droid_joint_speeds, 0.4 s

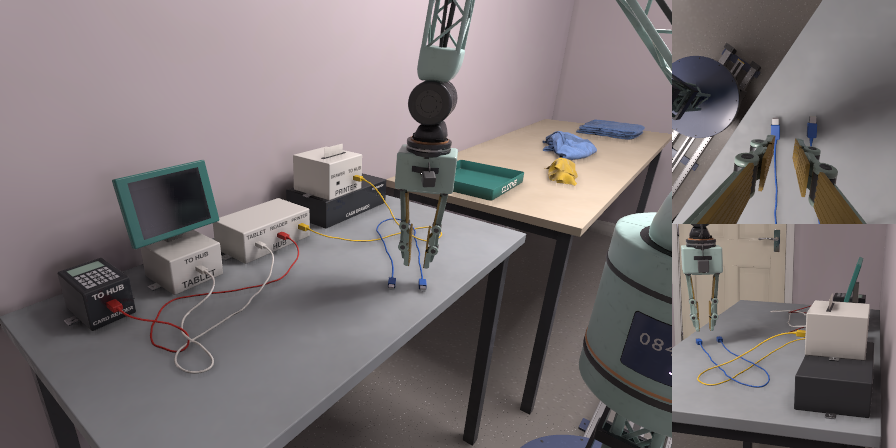R joints 70 35 139 0 5 -97, 206 -476 894, 0 -1 -100, 46 -89 1, 31. Torso joints 159. Camera 1011 -2 1358, -69 -61 -39, -67 74 1

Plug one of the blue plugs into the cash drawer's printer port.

[-0.02, 0.02, 0.06, 0.05, -0.06, -0.30, 0.82, 0.000]
